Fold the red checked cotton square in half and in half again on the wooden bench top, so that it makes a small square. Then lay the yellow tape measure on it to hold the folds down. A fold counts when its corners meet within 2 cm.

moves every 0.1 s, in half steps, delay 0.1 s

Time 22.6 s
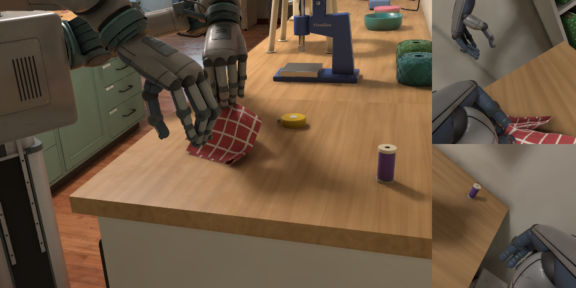C522 R487556407500600500593500464046t515517622i521578623m504578623r487578620l473580607e376507410 L498562464500600500502500600001t513463623i521447621m502448624r487452619l472448607e488539570

L503466538500468500500
L503472531500474500500
L502484518502484501500l501502499
hold
hold
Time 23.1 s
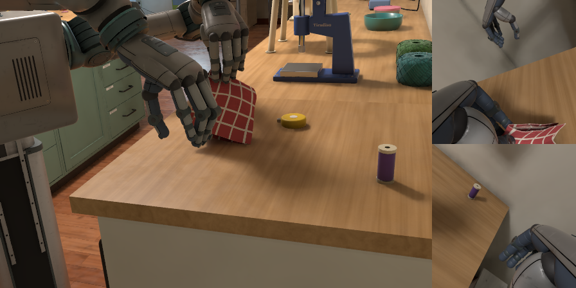C522 R487556407500600500593500464046t515517622i521578623m504578623r487578620l473580607e376507410 L499554473500600499476500597001t512463622i521447621m502447625r487452620l473450606e484542575

hold
hold
hold
R483494486500508500500 L499502484509500501500
R467488470500514500500 L495504468519498504500
R453484458500518500500 L493508457525498505500
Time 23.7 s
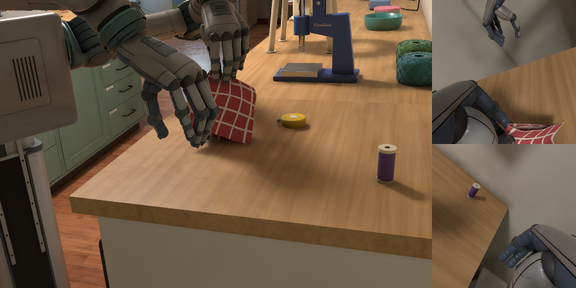C522 R486555406500600500593500462046t515517622i521578623m504578623r487578620l473580607e375507410 L499554473499600502475498597001t512463622i521447620m502447625r487452620l473451605e485540573

R447484457500522500500 L492512451527498506500e531450427
R444482457500526500500 L495514448527496506500e528454420
R448480459500526500500 L495516448526494508500e523460417
R452482464502524501500e463480504 L496516453524494507500e514462423
R458486469502520501500e469482506 L495516461521496505500
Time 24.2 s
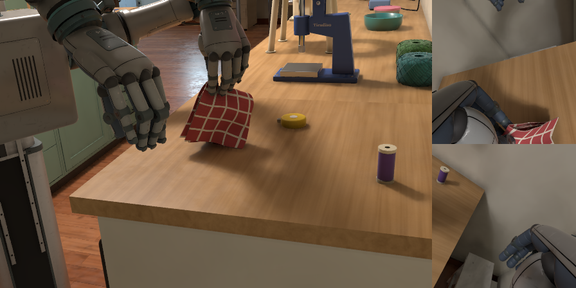C522 R472551394500600500583499444046t515517622i521578623m504578623r487578620l473580607e363502408 L497557460492596526473473592001t512464623i521448620m502447625r487452620l473451605e493528554

R475492483 L497510476512498503500
R492496494499504502500 Lt510457473
hold
hold
hold
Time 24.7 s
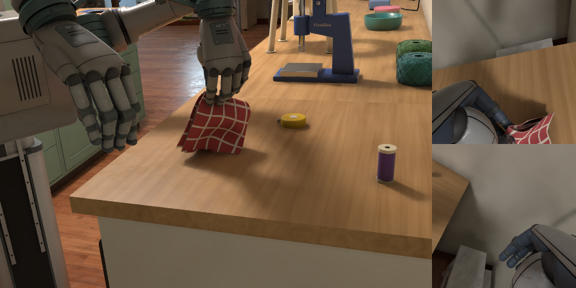C522 R467548390500600500577500436046t515517622i521578623m504578623r487578620l473580607e359500409 L496559455489593536472462588001t512464623i521448620m502448625r487452620l473451605e494523545

hold
hold
hold
L505484493506504502500
L511468483512506503500
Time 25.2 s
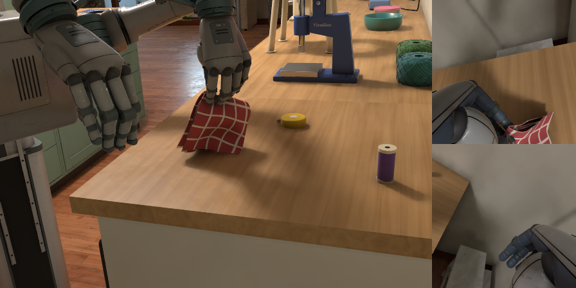C522 R467548390500600500577500436046t515517622i521578623m504578623r487578620l473580607e359500409 L496559455489593535472463589001t512464623i521448620m502448625r487452620l473451605e494523545

L518468474514506505500
L523480467514506505500
L526496465511506502500
L529508464509506501500
L528516466
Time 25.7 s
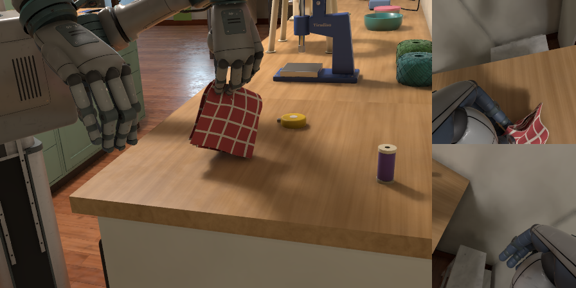C522 R466548390500600500577500436046t515517622i521578623m504578623r487578620l473580607e359500409 L501553449488588546479452585001t512464623i521448620m502448625r487452620l473451605e493517531

L526520465503504499500e499512458
L527522468e502518462
L524522473500502500500
L514514483
hold
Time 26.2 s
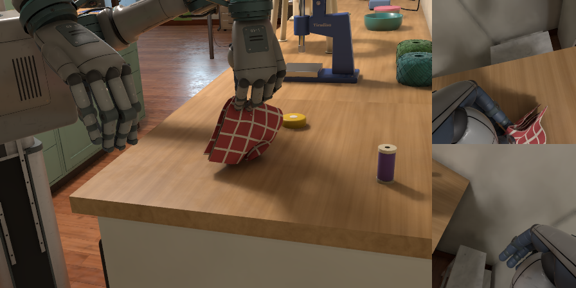C522 R467548390500600500577500436046t515517622i521578623m504578623r487578620l473580607e359499409 L509558440489586549482449584001t512464623i521448620m502448624r487452620l473451605e493519520

hold
hold
hold
hold
hold
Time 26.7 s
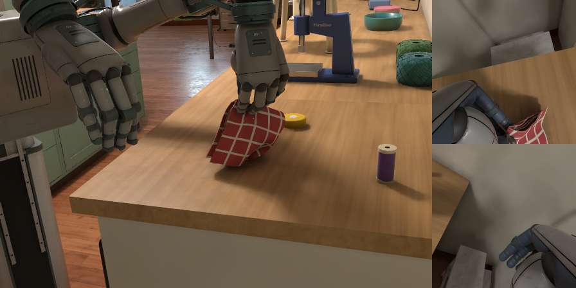C522 R467548390500600500577500436046t515517622i521578623m504578623r487578620l473580607e359500409 L509558439489586549482450584001t512464623i521448620m502448624r487452620l473451605e493520519

hold
L503514488
L506528473
L509540462500500500500
L510542461
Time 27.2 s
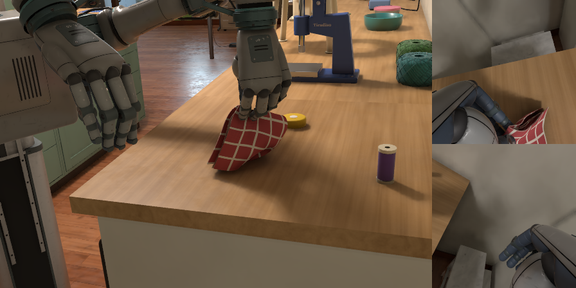C522 R466548390500600500577500436046t515517622i521578623m504578623r487578620l473580607e359500409 L510561437489586549482450584001t512464623i521448620m502448624r487452619l473451605e493521516

L512542462498500499500
L510540464
L509540462497500498500
L510540461496500499500
L511536459496500499500
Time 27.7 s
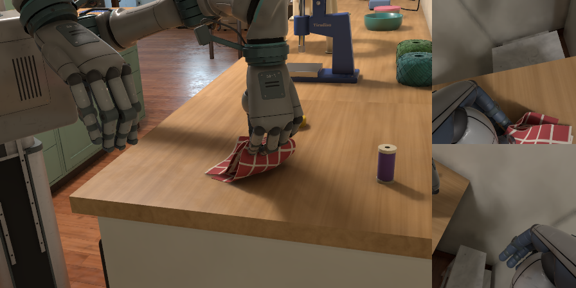C522 R467548390500600500577500436046t515517622i521578623m504578623r487578620l473580607e359499409 L513572426490587548482451585001t512464623i521448620m502448624r487452619l473451605e491525506

L512532457494500498500e488528460
L510528461
L508524467496500499500
L506512480
L502504494
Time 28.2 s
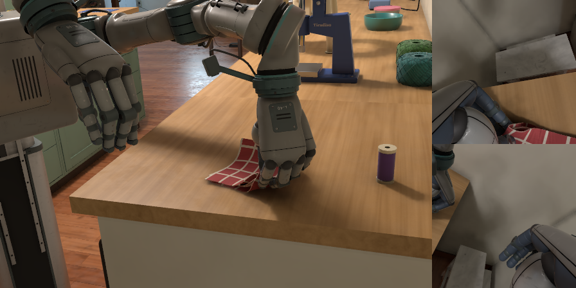C522 R467548390500600500577500436046t515517622i521578623m504578623r487578620l473580607e359500409 L515580416490589545481454587001t512464623i521448620m502448625r487452619l473451605e487531496

hold
hold
hold
L501500498t509458475i498522489m503516492l501501500
L501500496t507471486i499508497m502503497r499490502l497492502
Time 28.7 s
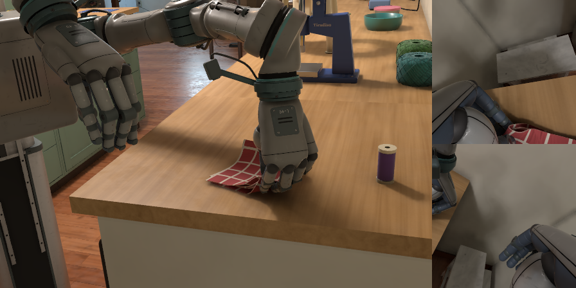C522 R467548390500600500577500436046t515517622i521578623m504578623r487578620l473580607e359500409 L516581415490589544481455587001t512464623i521448620m502448625r487452619l473451605e487532495

L501500496t503504499i500481504m500478501r498474503l495474502
L501498496t503531500i500464503m500461500r499460501l498460498
L502496494t503539500i500466501m500461498r501466498l502465495
L502500494t500533500i500475499m501468497r501478498l503481496
L504506491t500513498i500479496m501477496r502489498l502492497
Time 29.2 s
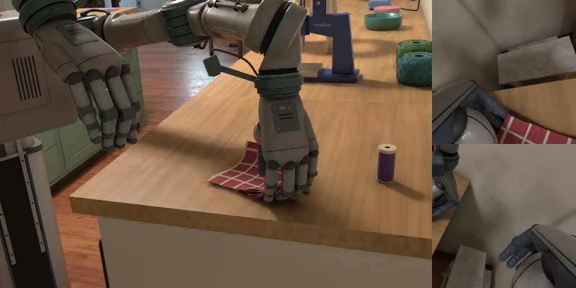C522 R466548390500600500577500436046t515517622i521578623m504578623r487578620l473580607e359500409 L516579414490589544481455587035t515477623i521426624m504428625r486424622l469420607e486531493

L502506489i500482496m501480496r502489497l501498499
L502500489i500484496m501483497r501495498l500499499
L503494492500500500500r500499500l500499500
L502484497489500498500m500492500r499503501l500500501
L501474503477500494500i500506502m499497501
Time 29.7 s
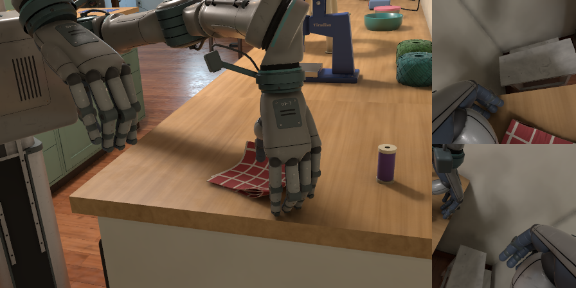C522 R466548390500600500577500436046t515517622i521578623m504578623r487578620l473580607e359500409 L516577412491590544481455587083t515498622i521400620m505401620r488403618l472408603e484531490

L499472512468500493500i500509502m499508503l501500500
L496476517466500493500i500509502m499511503l500499500
L497486512478500497500
Lm500505501
hold
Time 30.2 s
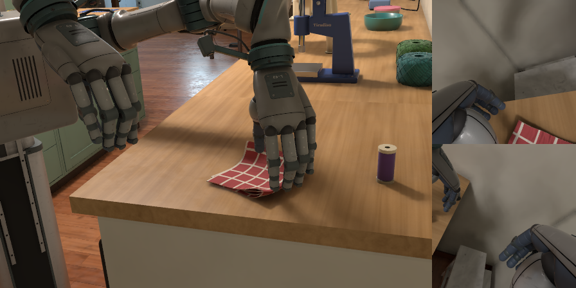C522 R467548391500600500577500436046t515517622i521578623m504578623r487578620l473580607e359500409 L516572413496598521480479596077t515498622i521407622m504405622r487406619l472407603e493527509

L499502497500500500500
L500500500
hold
L501500503498500499500
L493500510485500497500e516512545
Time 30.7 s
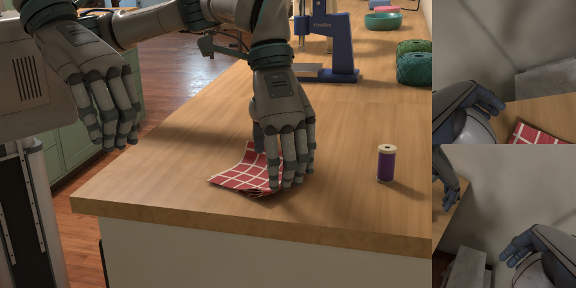C522 R467548390500600500577500436046t515517622i521578623m504578623r487578620l473580607e359500409 L516572413496598520480479596076t515498622i521407622m504407623r487406619l472407603e493528510

L485498521472498495500
R501500503 L480500532464498492500
L478504539464500492500
L479510541466500493500
L484512545467500495500
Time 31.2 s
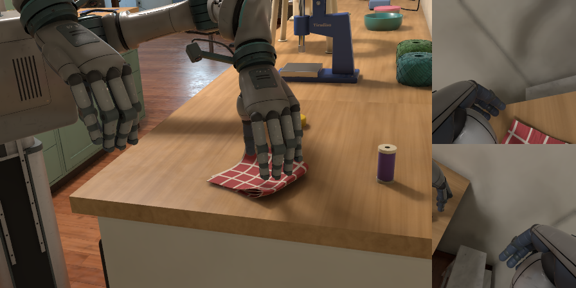C522 R467548390500600500577500436046t515517622i521578623m504578623r487578620l473580607e359500409 L513572418501600496478504598076t515498622i521407622m504407623r487406619l472407603e497531530

L493512546473500496500
L502508543481502496500
L512510535489502498500
L519512530494500498500
L520512524
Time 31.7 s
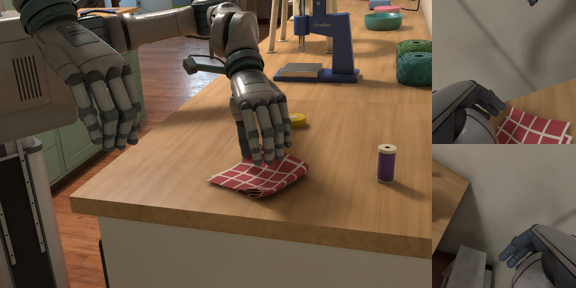C522 R467548390500600500577500436046t515517622i521578623m504578623r487578620l473580607e359500409 L512575429506596474480527594076t515498622i521407622m504407623r487406619l472407603e496538550

L519512518
L515512513
L509510508
L505504503
L503500502
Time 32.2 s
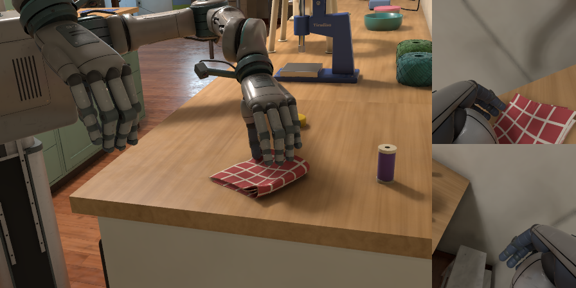C522 R467549390500600500577500436046t515517622i521578623m504578623r487578620l473580607e359500409 L516577433506596473480528594076t516498622i521407622m504407623r487406619l472407603e495539554

L505488503503500502500t499500501
L507476507508500503500
L513468523512496503500
L523466545515492503500
L531468567517488504500
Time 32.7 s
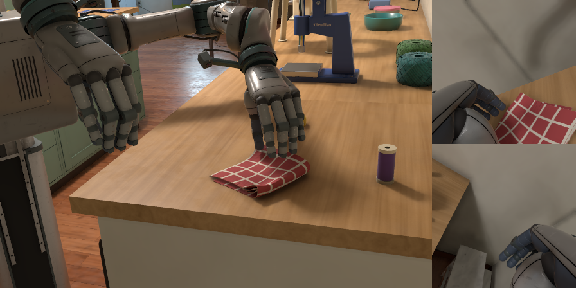C522 R467549390500600500577500436046t515517622i521578623m504578623r487578620l473580607e359500409 L518573436504598478478522595076t515498622i521407622m504407623r487406619l472407603e495538554

L536474585518486505500
L535488597517484504500
L534500603514482505500
L531506606509484504500
L531510606508486503500
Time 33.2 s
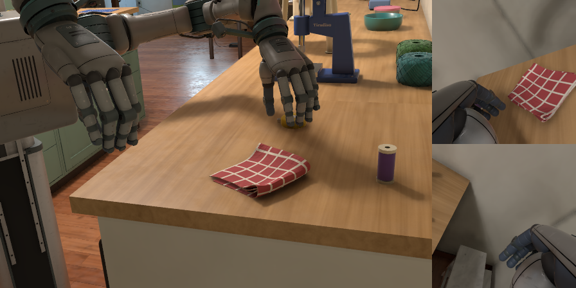C522 R467549390500600500577500436046t515517622i521578623m504578623r487578620l473580607e359500409 L527569459503600493464508593076t515498623i521407622m504407623r487406619l472407603e490539566

L530510601508488503500
L526508590508488503500
L521506575506490502500
L517506557506494502500
L510502531503496502500
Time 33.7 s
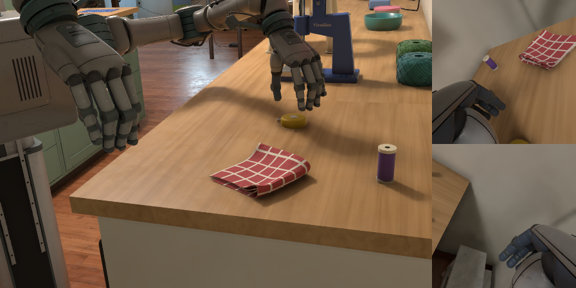C522 R467549390500600500577500436046t515517622i521578623m504578623r487578620l473580607e359500409 L534571485501600498454502589076t515498623i521407622m504407623r487406619l472407603e481546579

hold
hold
hold
L487500477502506494500t500489499i500520501m500512500r500512500l500510503
L471500454502510487500
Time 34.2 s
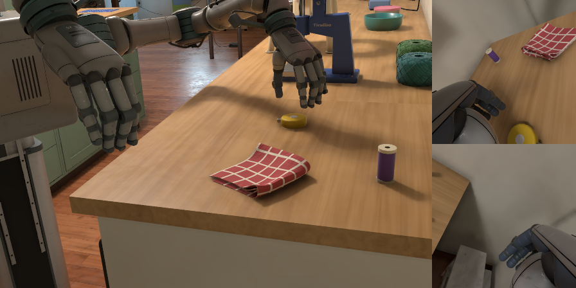C522 R467549390500600500577500436046t515517622i521578623m504578623r487578620l473580607e359500409 L535571489500600500452500588076t515498623i521407622m504407623r487406619l472407603e480547581

L459498433504514481500t500490500i500518501m500512500r500512500l500509503
L450496420505518479500t500494500i500505500m500512500r500512500l501506502
L446498412506520477500t500495500i500503500m500510500r500511500l501506502
L446498412504520476500t500494500m500505500r500505500l500509501
L444498411504520476500t500492500m500503500r500503500l500504501
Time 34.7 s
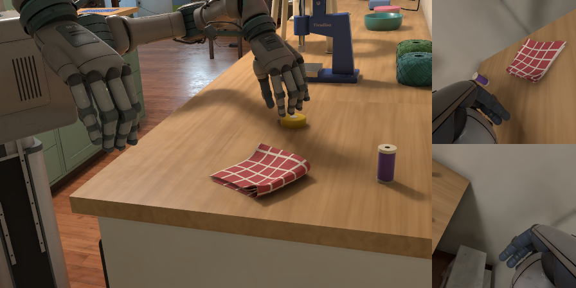C522 R467549390500600500577500436046t515517622i521578623m504578623r487578620l473580607e359500409 L525570471517599503465503594043t515485622i521428623m504426623r487425620l473420607e485543574

L444498411504520476500t500499500i500502500l500504501e533478440
L447498415504522476500t501486496i500509498m500506498
L449500422504520476500t500496499i500501500m500502500
L453502431504518476500t501484496i500506499m500504499
L456510441504516481500t500504502i500495501m500498501
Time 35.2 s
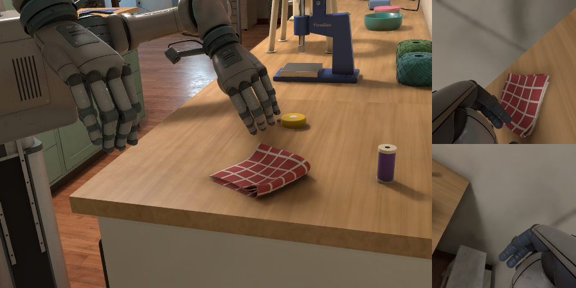C522 R467549390500600500577500436046t515517622i521578623m504578623r487578620l473580607e359500409 L511569448539592502485505599025t515473620i521434622m504432622r487428620l472426608e494536557

L454522447503514485500t500504502m500497501
L452534453501510488500
L459536465501508491500e508504460
L471528475502506494500e506508470
L483516489499504497500
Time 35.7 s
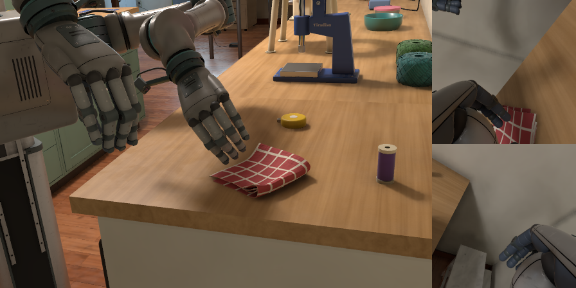C522 R467549390500600500577500436046t515517622i521578623m504578623r487578620l473580607e359500409 L500575434552586499496503600031t515475622i521430623m504429623r487428620l472426608e497534543

L495504497
hold
hold
L505510496
L509520494501500498500
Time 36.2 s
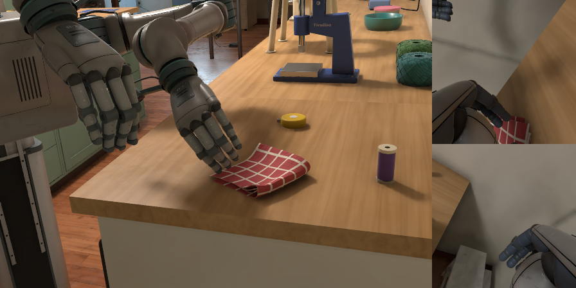C522 R467548390500600500577500436046t515517622i521578623m504578623r487578620l473580607e359500409 L498577432553585498498503600031t515475622i521429623m504429623r487428620l472426608e497534541

L508520496
L504516498
L500512500
L500508500
L500506500t500501500
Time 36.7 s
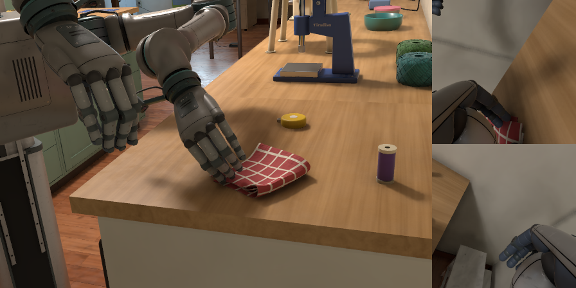C522 R467549390500600500577500436046t515517622i521578623m504578623r487578620l473580607e359500409 L499582431553585499498503600031t515475622i521429623m504429623r487428620l472426608e497535540

Lt501501500
hold
hold
L501504498502494501500t501496500i500505500m500506499r500506500l500510500
L501504496502490501500
L500506493502488501500t501495500i500505500m500506500r500506500
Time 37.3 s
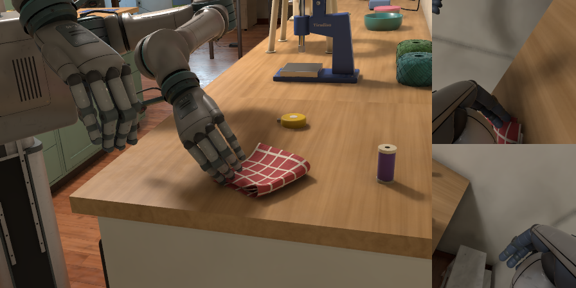C522 R466548390500600500577500436046t515517622i521578623m504578623r487578620l473580607e359500409 L499582431553585500497503600030t514475622i521430623m504430623r487429620l472429608e498535539

L499506494502486501500t501496500i500506499m500505500r500506500
L499506494502486501500t501496500i501505499m500504500
L500506493503486499500t501496500
L499506494504486501500t502499500i500499500m499500500r500504500l500503500
L498506496503488502500t503485495i500506499m500504499
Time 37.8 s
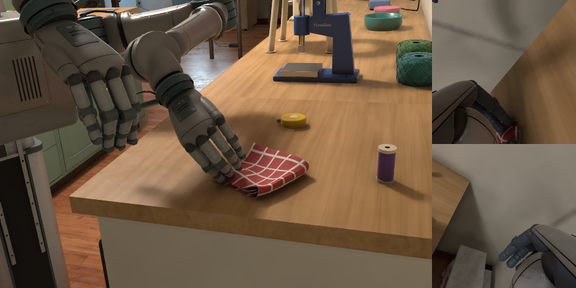C522 R466549390500600500577500436046t515517622i521578623m504578623r487578620l473580607e359500409 L498582429553585508483502599017t514470622i521437622m504438623r487438620l472436608e498533533

L499506497t504472487i499514496m500508497r500503500l500503500
Lt505469484i500517495m501509496
Lt503483491i500512496r500502500l500502500
Lt502488494i500510497m500505498l500502500
Lt501491496i500508498m500504499r500502500l500502500
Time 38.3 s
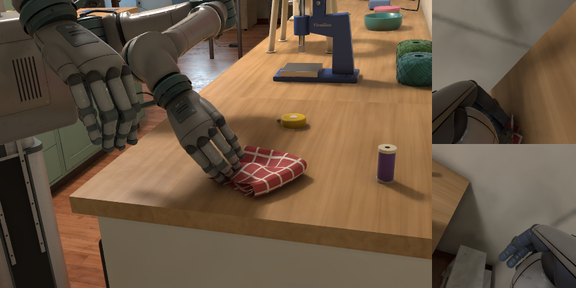C522 R466548390500600500577500436046t515517622i521578623m504578623r487578620l473580607e359500409 L498582429552585510479501598000t516456617i521441622m504442621r487442620l472440608e497532530

Lt501495499i500506499r500502500l500502500
Lt500497500i500505499m500503500
Lt500500501i500503499r500502500l500502500
Lt500501501m500503500r500503500l500503500
Lt500501501i500502499
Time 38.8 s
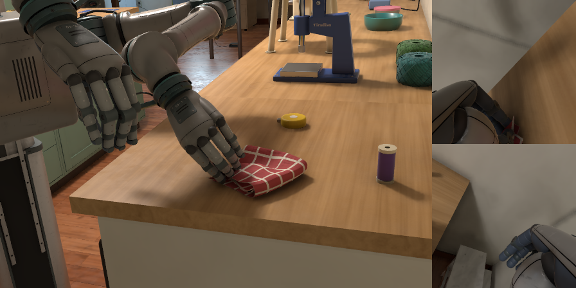C522 R466549390500600500577500436046t515517622i521578623m504578623r487578620l473580607e359500409 L498582429552585510479501598000t516458619i521442622m504443622r487445620l472443607e497532530

Lt500502501i500501500
Lt500502501
Lt500503501m500501500
Li501500500
L502502501t500503501r500501500
L501498503l501501500
L499494502t500502501
L500488500e499500497
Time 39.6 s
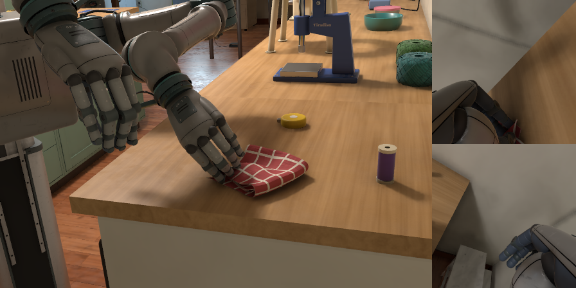C522 R467549390500600500577500436046t515517622i521578623m504578623r487578620l473580607e359500409 L498582429552585510479501598003t515461621i521442622m504444623r487448620l472446607e497532530

Lt500501501e501506498
hold
hold
hold
L500494500r500501500
L500488500t500501500i500499500m500499500r500498500l499498500
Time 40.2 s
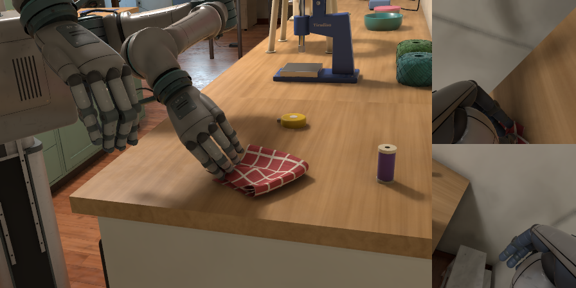C522 R467549390500600500577500436046t515517622i521578623m504578623r487578620l473580607e359500409 L498580429552585511479500598004t515463622i521442622m504445623r487448620l473446607e498533531

L499486504498508499500t500504501i500496501m500494501r500493500l500495501
L497488508498520499500t500507500i500493501m500491500r500489500l498488501
L496494517497530501500m500492500r500492500l500492501
L495500518497532501500t500504500r500492500l501494500
R500500500 L497502512497520501500l501495500
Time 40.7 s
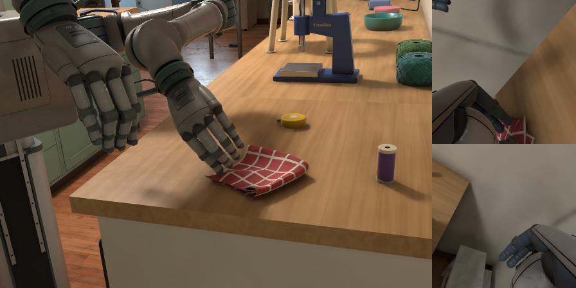C522 R467549390500600500577500436046t515517622i521578623m504578623r487578620l473580607e359500409 L498577431553585503492502600017t515468622i521436623m504437623r487439620l471437608e497533537

L498502503
L498502499500502500500l499496500
Ll499497500
hold
L502502501
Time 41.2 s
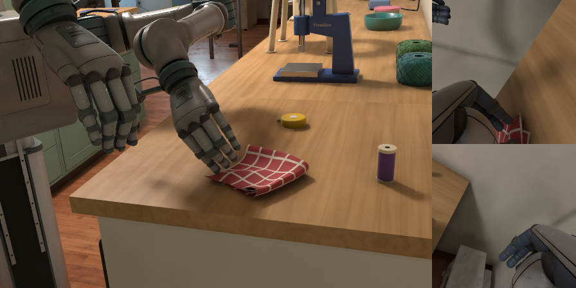C522 R466549390500600500577500436046t515517622i521578623m504578623r487578620l473580607e359500409 L497578432553585497502503600020t515470622i521435623m504435623r487434620l472431608e497535541

L500510500
L500518500
L500520500
L500518500
L499512502
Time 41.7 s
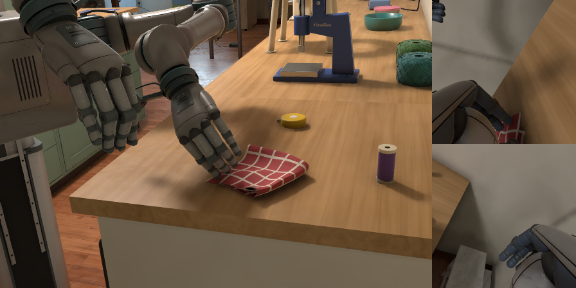C522 R466549390500600500577500436046t515517622i521578623m504578623r487578620l473580607e359500409 L497580432553585497502502600020t515470622i521435623m504435623r487434620l471430608e497536541

hold
L500506500
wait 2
L500506500500500500500
L500506500499500502500t500494500i500506499m500505500r500506500l501500500
L500506500499500502500
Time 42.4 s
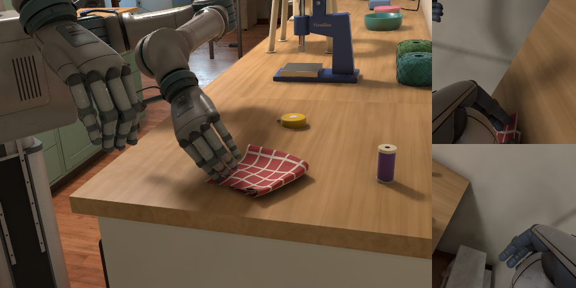C522 R466549390500600500577500436046t515517622i521578623m504578623r487578620l473580607e359500409 L497582432553584496502503600020t515470622i521436623m504435623r487434620l471430608e497536541

L501506498m500505500r500506500
L501506496t501495500i500505499m500505500r500506500
L502506494t501495500i500505499m500505500r500506500
L502506494t501495500m500505500r500506500
L502506494t501494499i501504499m500505500r500506500l500495500
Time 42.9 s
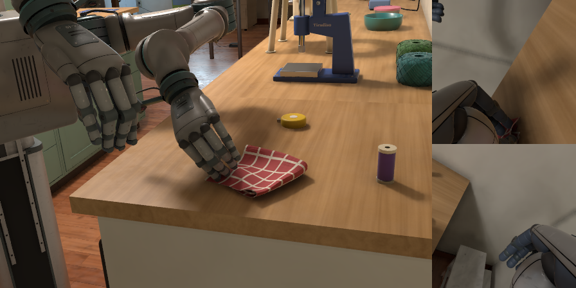C522 R466549390500600500577500436046t515517622i521578623m504578623r487578620l473580607e359500409 L497582431553585495502504600006t514464623i521443622m504443623r487444620l472430608e498536541

L501506496t501494499i501504499m500505500r500506500
L501506496t501494499i500504499m500505500r500505499
L501506496t501498499i500505498m500506499
L499504497
L501504498
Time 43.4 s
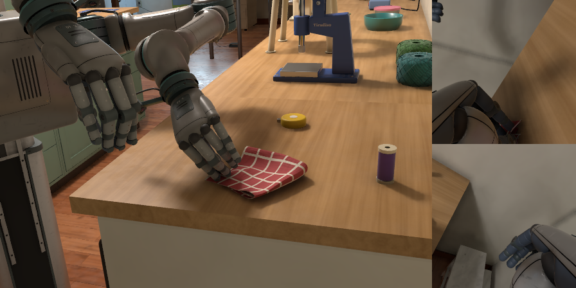C522 R466548390500600500577500436046t515517622i521578623m504578623r487578620l473580607e359500409 L497582430553585496502504600000t514463623i521447621m503448624r487452619l472425608e498536539

Li500497501
Li500492502
hold
hold
Lt502490496i500495501m501502499r500497500
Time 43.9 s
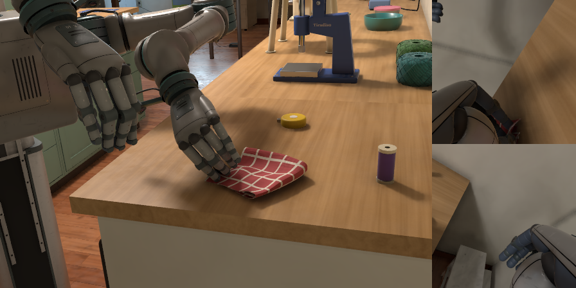C522 R466548390500600500577500436046t515517622i521578623m504578623r487578620l473580607e359500409 L497582430553585496502504600000t514462623i521444621m504452623r487452619l472425608e498536539

Lt504476489i499504499m501506497l501501500
Lt506465478i499513495m501511494
Lt506466477i499516494m501512493l501502500
Lt506469479l500502500
Ll500503500
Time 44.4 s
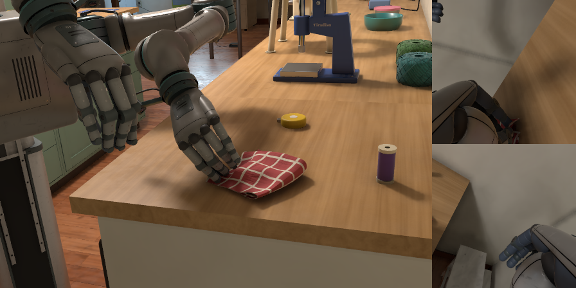C522 R466549390500600500577500436046t515517622i521578623m504578623r487578620l473580607e359500409 L497582430553585495502504600000t515454619i520441622m505453622r487450619l472426608e498536539

Lt506469479i500517494l500503500
Li500518494l500503500
L502500501m501511494l501503500
L500498500r500501500l501503500
L503492499t506469479i499519493
L506488502i499521492r500502500l500502500
